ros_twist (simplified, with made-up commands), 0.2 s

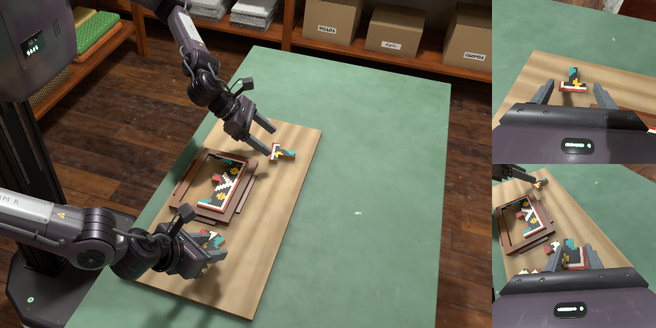R 599 -209 901, 36 69 -64, 89 -46 0, 42. L 606 155 885, 76 12 -63, 16 -99 0, 77. Base. Camera 829 -714 1668, -22 68 -70, 95 32 2

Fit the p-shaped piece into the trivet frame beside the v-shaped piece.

right_twist: {linear: {x: -0.102, y: 0.158, z: 0.010}, angular: {x: -0.01, y: -0.01, z: -1.12}}
right_gripper: {position: 0.037}
left_twist: {linear: {x: 0.000, y: 0.000, z: 0.000}, angular: {x: 0.00, y: 0.00, z: 0.00}}
left_gripper: {position: 0.077}
cmd_vel: {linear: {x: 0.000, y: 0.000}, angular: {z: 0.00}}
